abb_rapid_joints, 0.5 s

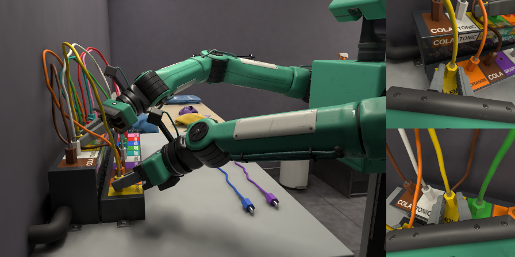R joints 102 4 -105 62 -121 35 56, 851 127 136, 78 41 -48, 47 -88 1, 23. L joints 105 52 -115 99 -127 21 50, 760 233 71, 78 -42 -47, -47 -88 1, 23. Torso joints 520. Base. Camera 727 880 335, -16 -96 -23, -99 17 0
T_ROB_R: MoveAbsJ [101.7,3.5,-104.7,62.3,-120.7,34.5,56.0], vmax, fine, tool0;
T_ROB_R: g_MoveTo 22.9;
T_ROB_L: MoveAbsJ [105.0,52.3,-114.5,99.4,-127.0,20.8,50.2], vmax, fine, tool0;
T_ROB_L: g_MoveTo 23.0;
Set_torso [519.5];
Set_base [0.0,0.0,0.0];

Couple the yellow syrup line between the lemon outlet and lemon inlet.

T_ROB_R: MoveAbsJ [101.8,3.6,-104.7,62.2,-120.7,34.6,56.0], vmax, fine, tool0;
T_ROB_R: g_MoveTo 29.5;
T_ROB_L: MoveAbsJ [105.0,52.2,-114.4,99.4,-127.0,20.9,50.3], vmax, fine, tool0;
T_ROB_L: g_MoveTo 29.5;
